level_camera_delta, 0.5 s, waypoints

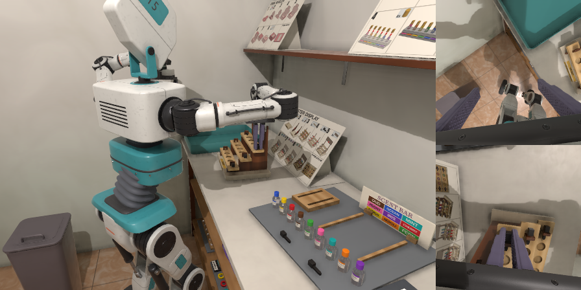R 180 455 1160, 0 100 0, -99 0 -14, 13. L -283 292 1368, 0 100 0, 98 0 -18, 128. Base. Camera 1407, 0 36 93, 100 1 0

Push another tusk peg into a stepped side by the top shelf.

R502501493500500500487 L500500500 B500500500
